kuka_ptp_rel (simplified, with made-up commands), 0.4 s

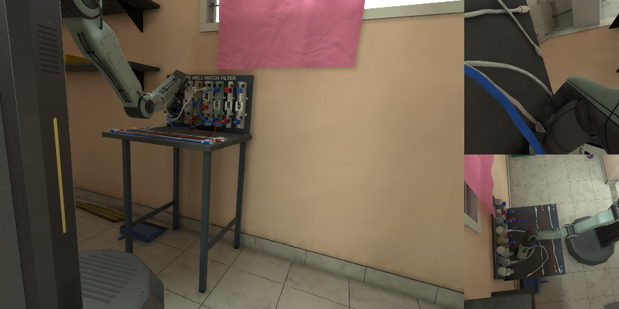R joints 5 37 85 25 -83 -94, 810 9 800, 60 -27 -76, 21 96 -17, 5, tips 21 39 148, 21 73 150, 8 54 75, -14 51 67. Torso joints 449. Base. Camera -565 -648 887, 95 23 -20, 24 -97 5

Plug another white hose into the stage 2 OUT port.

PTP_REL {A1 0.19, A2 -1.49, A3 2.78, A4 1.32, A5 -1.88, A6 -1.34}
GRIP(7.1)
SET_thumb({thumb_x -1.3, thumb_y -2.5, thumb_z 0.0})
SET_index({index_x 0.6, index_y 1.3, index_z 0.1})
SET_middle({middle_x 0.1, middle_y -0.6, middle_z 9.7})
SET_ring({ring_x 0.0, ring_y -2.8, ring_z 8.6})
